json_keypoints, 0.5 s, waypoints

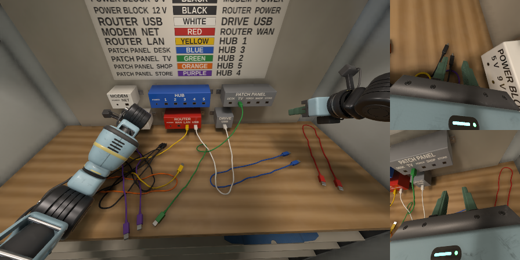R 587 -351 222, 76 8 -64, 10 -100 -1, 34. L 631 336 53, 22 66 -72, 95 -32 0, 34. Base. Head 0 40. Camera 186 0 479, 76 0 -64, 0 -100 0
{"right": {"points": [495.4, -360.8, 299.0, 584.3, -324.3, 222.3, 589.6, -377.8, 221.8]}, "left": {"points": [604.3, 257.3, 139.8, 656.9, 327.6, 53.6, 605.8, 344.8, 53.3]}, "base": [0.0, 0.0, 0.000], "head": [0.000, 0.701]}

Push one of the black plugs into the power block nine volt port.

{"right": {"points": [495.8, -360.6, 298.9, 584.7, -324.3, 222.1, 589.9, -377.7, 221.6]}, "left": {"points": [611.6, 277.1, 105.3, 657.5, 351.7, 18.9, 605.0, 364.3, 18.8]}}
